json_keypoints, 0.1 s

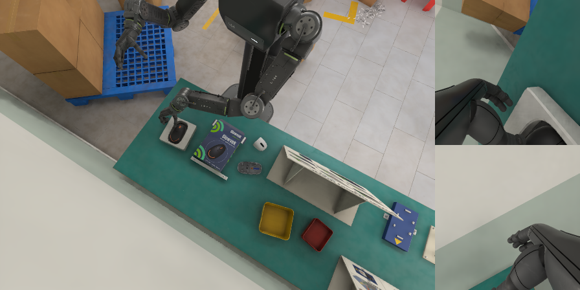R 510 -228 1133, 36 86 -36, 92 -38 3, 81, tips 13 -10 103, 18 89 104, 3 90 105, -11 90 102, -24 88 86. L 550 -94 819, 43 28 -86, -35 93 13, 44, tips 13 -11 105, 20 -68 105, 5 -68 105, -9 -34 55, -18 -33 50. Base. Camera 705 363 1776, -22 -20 -95, -65 76 -1
{"right": {"points": [466.8, -331.1, 1176.2, 463.8, -209.0, 1131.4, 556.8, -247.2, 1134.0], "thumb": [12.5, -10.3, 103.3], "index": [17.8, 89.0, 104.3], "middle": [3.3, 89.6, 105.3], "ring": [-10.6, 89.9, 102.2], "little": [-23.7, 87.8, 85.8]}, "left": {"points": [497.8, -127.2, 922.0, 538.7, -64.0, 823.2, 561.0, -123.6, 815.1], "thumb": [12.8, -10.9, 104.6], "index": [20.1, -67.6, 105.4], "middle": [5.1, -67.7, 105.1], "ring": [-8.5, -34.2, 55.2], "little": [-18.1, -33.2, 49.9]}, "base": [0.0, 0.0, 0.000]}

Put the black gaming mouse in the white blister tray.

{"right": {"points": [466.9, -330.9, 1176.4, 463.8, -208.9, 1131.3, 556.9, -247.1, 1133.9]}, "left": {"points": [497.7, -127.3, 908.2, 538.9, -65.1, 809.2, 560.5, -122.6, 801.5], "thumb": [13.0, -12.6, 104.6], "index": [20.1, -66.6, 105.4], "middle": [5.1, -65.8, 105.3], "ring": [-8.6, -33.8, 54.8], "little": [-17.8, -33.2, 50.0]}, "base": [0.0, -0.1, 0.000]}
